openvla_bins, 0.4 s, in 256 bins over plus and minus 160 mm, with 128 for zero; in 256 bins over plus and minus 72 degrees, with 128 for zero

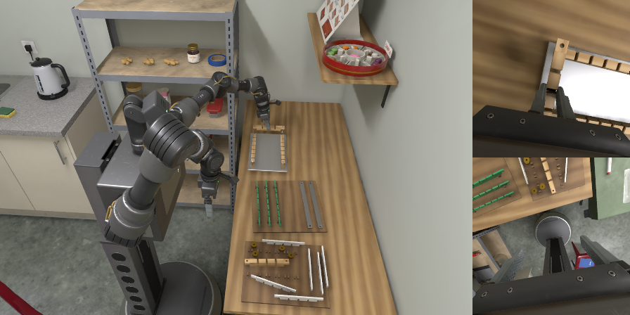R -84 155 1244, 1 75 66, -12 65 -75, 110. L 185 -180 1994, 25 74 62, -8 66 -75, 19. Base. Camera 1268, -1 -75 -66

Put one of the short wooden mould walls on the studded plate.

128 128 128 128 128 128 255 128 134 133 128 128 128 0 128 128 128
